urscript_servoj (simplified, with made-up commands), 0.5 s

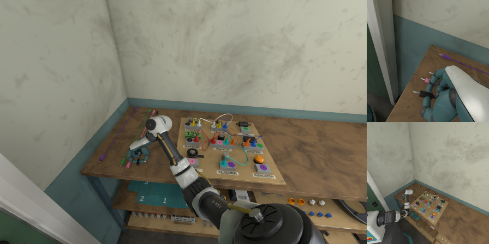R joints 35 15 93 56 -103 -20, 522 -184 11, -27 26 -93, 70 71 0, 1, tips 18 34 106, 21 56 107, 6 44 67, -10 40 59, -21 40 54. Torso joints 308. Base. Head -41 34. Camera 91 -62 561, 59 -54 -60, -65 -76 4
servoj([0.6035, 0.2624, 1.6242, 0.9792, -1.8006, -0.3465])
rq_move(254)
set_thumb([0.018, 0.034, 0.106])
set_index([0.021, 0.056, 0.107])
set_middle([0.006, 0.044, 0.067])
set_ring([-0.010, 0.040, 0.059])
set_little([-0.021, 0.040, 0.054])
set_torso([0.308])
set_base([0.000, 0.000, 0.0000])
set_head([-0.7124, 0.5881])

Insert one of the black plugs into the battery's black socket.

servoj([0.4366, 0.6018, 1.9535, 1.4667, -1.8137, -0.1394])
rq_move(255)
set_thumb([0.019, 0.044, 0.101])
set_index([0.020, 0.047, 0.103])
set_middle([0.006, 0.045, 0.063])
set_ring([-0.010, 0.041, 0.057])
set_little([-0.021, 0.041, 0.052])
